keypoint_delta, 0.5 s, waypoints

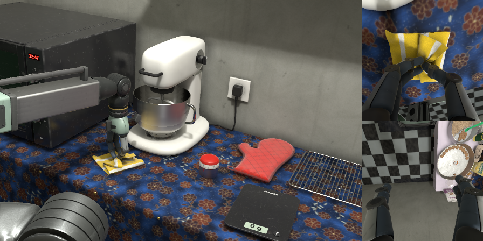R -85 490 277, 0 100 0, 47 0 88, 126, tips 0 -75 146, 12 74 147, -12 74 147. L -164 691 1181, 0 100 0, 60 0 -80, 0, tips 0 7 143, 12 -6 145, -12 -7 145. Camera 1485, 2 43 90, 100 -6 0

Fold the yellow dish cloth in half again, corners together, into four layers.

R500500500500500500500500500 L508476489500499497500500498t500490495i500508497m500508497
